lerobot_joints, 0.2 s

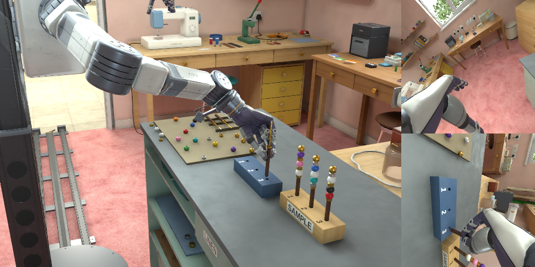R joints 40 79 -63 107 25 -53 8, 517 -523 107, 12 -72 -68, 89 38 -24, 0, tips 16 39 124, 24 50 125, 7 55 125, -10 42 59, -22 40 55. L joints 79 74 -51 117 69 -96 52, 500 375 385, 0 0 -100, -96 -29 0, 96, tips 15 12 123, 21 -106 124, 4 -106 125, -13 -107 122, -28 -104 102. Torso joints 761. Base. Camera -22 -1452 591, 33 87 -37, 93 -36 0
{"right_j1.pos": 40.1, "right_j2.pos": 78.7, "right_j3.pos": -63.1, "right_j4.pos": 106.5, "right_j5.pos": 25.4, "right_j6.pos": -53.4, "right_j7.pos": 8.5, "right_grip.pos": 0, "right_thumb_x.pos": 15.5, "right_thumb_y.pos": 38.8, "right_thumb_z.pos": 123.6, "right_index_x.pos": 23.6, "right_index_y.pos": 49.8, "right_index_z.pos": 125.1, "right_middle_x.pos": 6.9, "right_middle_y.pos": 55.3, "right_middle_z.pos": 125.1, "right_ring_x.pos": -9.8, "right_ring_y.pos": 41.7, "right_ring_z.pos": 59.5, "right_little_x.pos": -21.6, "right_little_y.pos": 40.1, "right_little_z.pos": 54.6, "left_j1.pos": 79.4, "left_j2.pos": 73.6, "left_j3.pos": -51.4, "left_j4.pos": 117.1, "left_j5.pos": 68.9, "left_j6.pos": -96.0, "left_j7.pos": 52.4, "left_grip.pos": 100, "left_thumb_x.pos": 15.0, "left_thumb_y.pos": 12.0, "left_thumb_z.pos": 123.1, "left_index_x.pos": 21.1, "left_index_y.pos": -105.7, "left_index_z.pos": 124.2, "left_middle_x.pos": 4.0, "left_middle_y.pos": -106.2, "left_middle_z.pos": 125.3, "left_ring_x.pos": -12.6, "left_ring_y.pos": -106.9, "left_ring_z.pos": 121.5, "left_little_x.pos": -28.2, "left_little_y.pos": -104.4, "left_little_z.pos": 102.2, "t1.pos": 760.9, "forward.pos": 0.0, "left.pos": 0.0, "turn_left.pos": 0.0}

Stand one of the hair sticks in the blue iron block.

{"right_j1.pos": 39.9, "right_j2.pos": 78.2, "right_j3.pos": -63.3, "right_j4.pos": 105.9, "right_j5.pos": 24.8, "right_j6.pos": -53.5, "right_j7.pos": 8.4, "right_grip.pos": 0, "right_thumb_x.pos": 14.2, "right_thumb_y.pos": 42.7, "right_thumb_z.pos": 122.2, "right_index_x.pos": 23.3, "right_index_y.pos": 49.0, "right_index_z.pos": 124.8, "right_middle_x.pos": 6.2, "right_middle_y.pos": 52.5, "right_middle_z.pos": 123.9, "right_ring_x.pos": -9.9, "right_ring_y.pos": 41.4, "right_ring_z.pos": 59.6, "right_little_x.pos": -21.2, "right_little_y.pos": 39.6, "right_little_z.pos": 54.9, "left_j1.pos": 79.4, "left_j2.pos": 73.6, "left_j3.pos": -51.4, "left_j4.pos": 117.1, "left_j5.pos": 68.9, "left_j6.pos": -96.0, "left_j7.pos": 52.4, "left_grip.pos": 100, "left_thumb_x.pos": 15.0, "left_thumb_y.pos": 12.0, "left_thumb_z.pos": 123.1, "left_index_x.pos": 21.1, "left_index_y.pos": -105.6, "left_index_z.pos": 124.2, "left_middle_x.pos": 4.0, "left_middle_y.pos": -106.2, "left_middle_z.pos": 125.3, "left_ring_x.pos": -12.6, "left_ring_y.pos": -106.9, "left_ring_z.pos": 121.5, "left_little_x.pos": -28.2, "left_little_y.pos": -104.4, "left_little_z.pos": 102.2, "t1.pos": 760.9, "forward.pos": 0.0, "left.pos": 0.2, "turn_left.pos": 0.0}
